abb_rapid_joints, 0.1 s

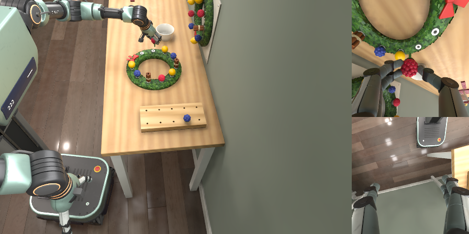R joints -14 144 126 -50 49 118, 397 -331 342, 0 0 -100, 0 100 0, 126, tips 0 -75 146, 12 74 147, -12 74 147. L joints 1 61 90 35 -78 -26, 474 646 157, 23 43 -88, -89 46 0, 28, tips 0 22 145, 12 -22 146, -12 -23 146. Torso joints 798. Base. Camera 641 -489 1048, 0 57 -82, 99 8 6
T_ROB_R: MoveAbsJ [-14.3,143.7,126.1,-49.6,48.7,117.5], vmax, fine, tool0;
T_ROB_R: g_MoveTo 126.1;
T_ROB_R: Set_thumb [0.0,-74.9,145.6];
T_ROB_R: Set_index [11.5,73.6,146.7];
T_ROB_R: Set_middle [-11.5,73.6,146.7];
T_ROB_L: MoveAbsJ [1.4,60.8,89.5,34.9,-77.8,-25.5], vmax, fine, tool0;
T_ROB_L: g_MoveTo 28.0;
T_ROB_L: Set_thumb [0.0,22.3,144.7];
T_ROB_L: Set_index [11.5,-22.5,146.5];
T_ROB_L: Set_middle [-11.5,-23.3,146.3];
Set_torso [798.3];
Set_base [0.0,0.0,0.0];

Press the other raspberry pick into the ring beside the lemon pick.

T_ROB_R: MoveAbsJ [-14.3,143.8,126.1,-49.5,48.6,117.5], vmax, fine, tool0;
T_ROB_L: MoveAbsJ [1.6,61.3,84.0,38.3,-74.4,-29.7], vmax, fine, tool0;
T_ROB_L: g_MoveTo 13.1;
T_ROB_L: Set_thumb [0.0,-5.3,131.8];
T_ROB_L: Set_index [11.5,1.5,137.5];
T_ROB_L: Set_middle [-11.5,-1.1,137.8];
Set_base [0.1,-0.1,0.0];
